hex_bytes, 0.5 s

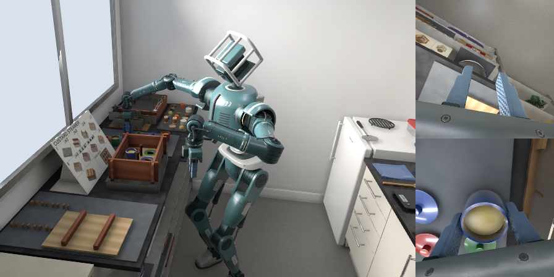R -457 990 2110, -1 100 0, -11 0 99, 58. L -11 751 1221, 0 100 0, 20 0 -98, 34. Base. Camera 1838, 3 44 90, 100 -6 0

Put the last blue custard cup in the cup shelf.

8017FC72C8027F87FF944800800800800800800AFE800800800
